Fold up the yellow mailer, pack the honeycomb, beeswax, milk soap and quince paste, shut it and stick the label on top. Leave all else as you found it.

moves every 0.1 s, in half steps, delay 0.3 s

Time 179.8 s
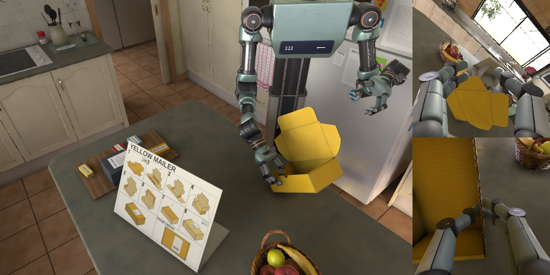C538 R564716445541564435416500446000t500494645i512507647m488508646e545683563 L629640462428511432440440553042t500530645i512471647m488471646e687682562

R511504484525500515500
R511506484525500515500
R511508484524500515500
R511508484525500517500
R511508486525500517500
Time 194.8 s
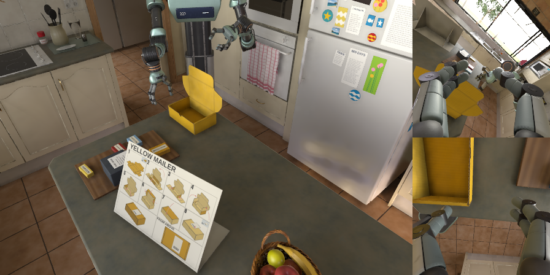C538 R427702592512598487442497418101t500440645i512558647m488558647e422665675 L507640612432511428438440550042t500530645i512471647m488471646e560682715

R409506547503440515500
R409506547503438515500
R409504547501438515500
R409504547502438513500
R409504549502440513500
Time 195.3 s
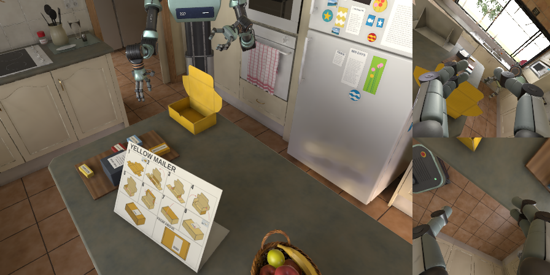C538 R405703603505600494490494401101t500440645i512558647m488558647e405669682 L507640612432511428438440550042t500530645i512471647m488471646e560682715

R409504549501440515500
R409504547501438515500
R416504544504442513500
R447502530502464509500
R481500513
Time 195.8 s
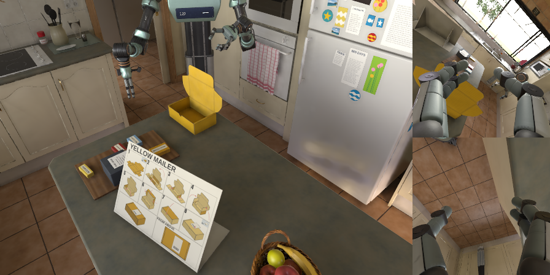C538 R380704615496600495546497411101t500440645i512558647m488558647e387670694 L507639612431511428438440550042t500530645i512471647m488471646e560682715

hold
hold
hold
hold
B500498502
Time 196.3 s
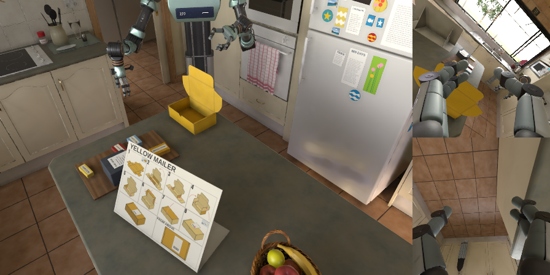C538 R374705618493600495559500419101t500440645i512558647m488558647e381669698 L507640611432511428438440550042t500530645i512471647m488471646e559682715

B502491510
B504481521
B506470532
B508461540
B510452550
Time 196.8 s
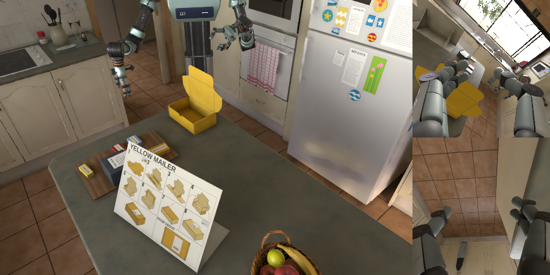C538 R375704615493600495562500421101t500440645i512558647m488558647e379669694 L508639612434511426436440548042t500530645i512471647m488471646e557682717

B512447557
B514440565
B515436570
B515435571
B516435571
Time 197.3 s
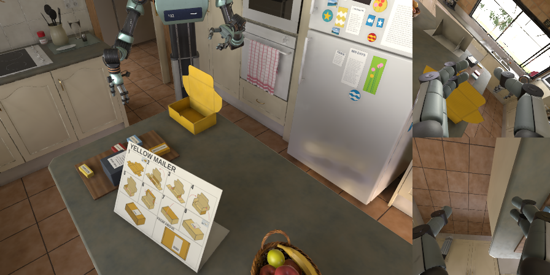C538 R376705587494600493577500437101t500440645i512558647m488558647e365669669 L507639614452511413427440533042t500530645i512471647m488471646e535682726

B516434571
B515438568
B514441565
B513446559
B511452552
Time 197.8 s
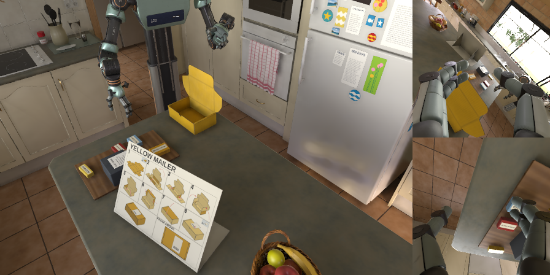C538 R387705555497600493591500459101t500440645i512558647m488558647e356669631 L506639614476512404421440513042t500530645i512471647m488471646e504682731

B509459544
B506469534
B504478524
B502489512
B500495505
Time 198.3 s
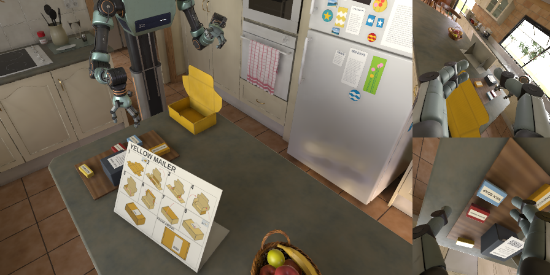C538 R398705537498600492597500474101t500440645i512558647m488558647e355669604 L506640615492512401420440500042t500530645i512471647m488471646e483682730

B497493508
B493485517
B490475527
B488466536
B486459544
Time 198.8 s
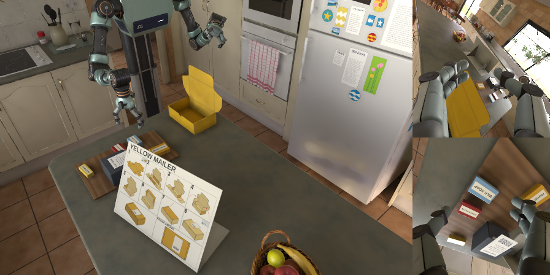C538 R402705535498600492598500478101t500440645i512558647m488558647e354669599 L507640618496511401420440496042t500530645i512471647m488471646e476682730

B484452551
B482446558
B481442563
B480439567
B479435571
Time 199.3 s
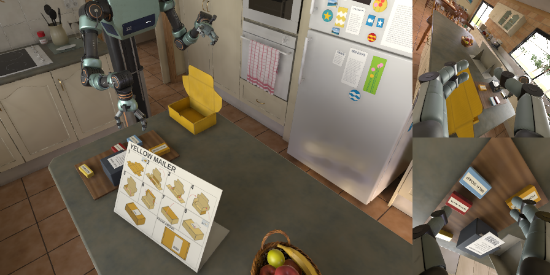C538 R407705528499600492600500496101t500440645i512558647m488558647e350669584 L496639628513511402422440483042t500530645i512471647m488471646e448682734

B479433572
B478433572
B479435570
B479435571
B480439566
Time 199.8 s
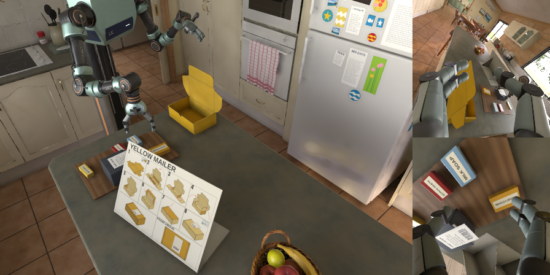C538 R418705521502600492598500522101t500440645i512558647m488558647e350669560 L478639640538511408429440463042t500530645i512471647m488471646e405682730

B481442563
B483448556
B485455549
B486462542
B489469535
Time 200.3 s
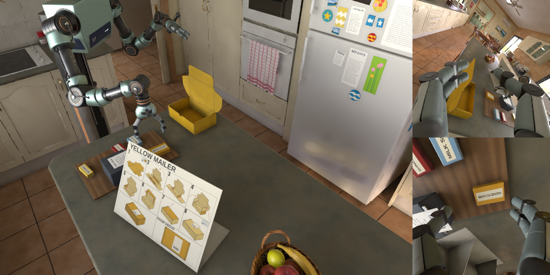C538 R432705516504600493589500546101t500440645i512558647m488558647e355669538 L459639646561511421441440446042t500530645i512471647m488471646e368682716

B492478525
B495486516
B497494506
hold
hold
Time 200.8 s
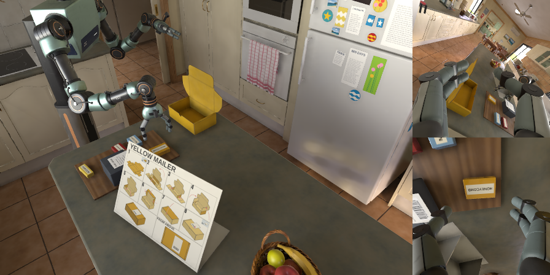C538 R437705516505600493584500555101t500440645i512558647m488558647e359669528 L451639648568512428447440440042t500530645i512471647m488471646e351682707

hold
hold
hold
hold
hold
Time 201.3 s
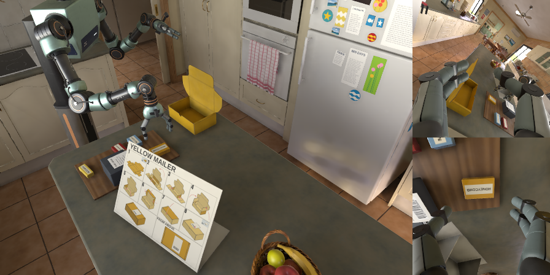C538 R437705516504600493584500555101t500440645i512558647m488558647e358669528 L451640649568511428447440440042t500530645i512471647m488471646e351682707

hold
R493530505
R490562508
R488576508
R491570506
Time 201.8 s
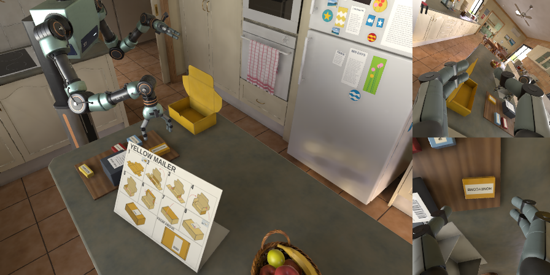C538 R437707516505600493584500555101t500440645i512558647m488558647e358669528 L451640648568511428447440440042t500530645i512471647m488471646e351682707

R493558503
R496544501
R498538500
R498532498
R498520500
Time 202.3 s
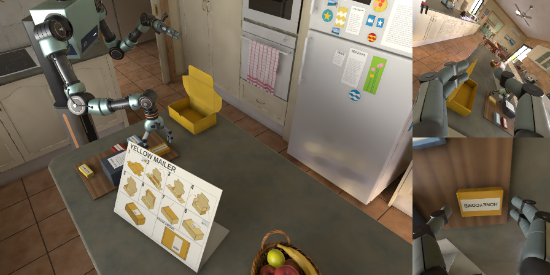C538 R435725517504600493584500555101t500440645i512558647m488558647e354673533 L451639648568511428447440440042t500530645i512471647m488471646e351682707

hold
hold
hold
hold
R500498500
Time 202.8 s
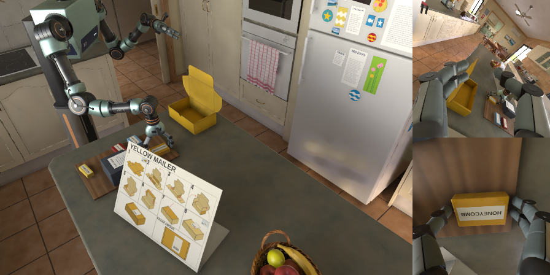C538 R435730517505600493584500555101t500440645i512558647m488558647e354674534 L451639648568511428447440440042t500530645i512471647m488471646e351682707

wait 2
R498496502
hold
R498498502
Rt500507500i500496500m500496500
Rt500515500i500488500m500488500
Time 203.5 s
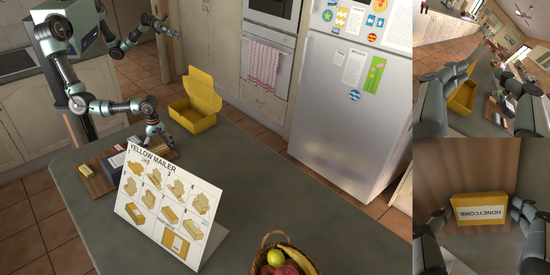C538 R436730517505600493584500555101t500440645i512558647m488558647e354674534 L451639648568511428447440440042t500530645i512471647m488471646e351682707

Rt500513500
Rt500507500i500489500m500489500
Rt500497500i500499500m500499500
Rt500505501i500495501m500495501
Rt500514500i500491500m500491500
Ri500490500
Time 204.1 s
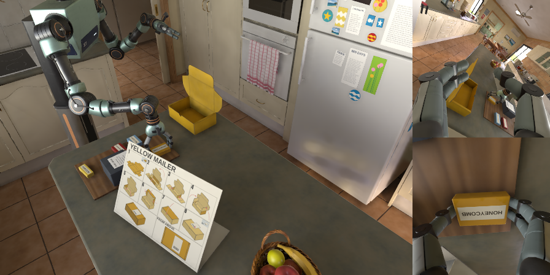C538 R436730517504600493584500555083t500449645i512549647m488549647e354674534 L451640648568511428447440440042t500530645i512471647m488471646e351682707

Rt500518499i500486499m500486499
hold
Ri500486499m500486499
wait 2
R498462500
R498426502
R501412506
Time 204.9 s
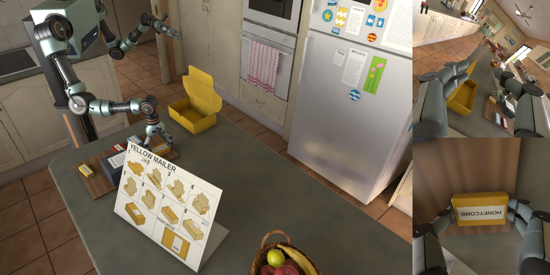C538 R436730517504600493584500555080t500451646i512547647m488547647e354674534 L451640648568511428447440440042t500530645i512471647m488471646e351682707

R504420513500496500500
R512438531500478500500
R521458549500458500500
R529478569500444500500
R535492580500438500500
